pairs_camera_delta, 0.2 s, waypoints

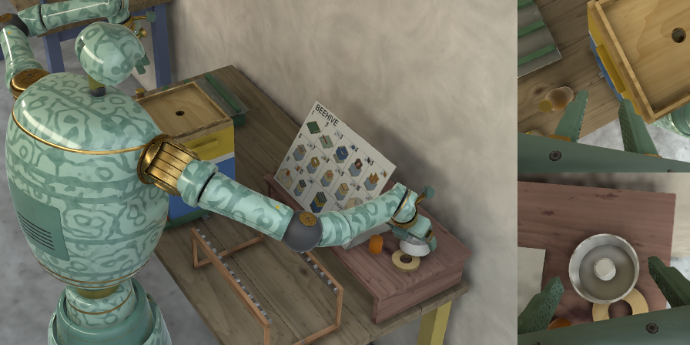R 403 168 2143, 33 47 82, 77 38 -52, 99. L -334 -309 2388, 34 76 56, -15 63 -76, 37. Base. Camera 1664, 0 -77 -64

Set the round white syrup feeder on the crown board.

R: position x=+8 y=+9 z=+18 rotation rx=+0.0 ry=+0.2 rz=-0.1 | L: position x=+0 y=+0 z=+1 | base forward=+0 left=+0 turn_left=+0.0
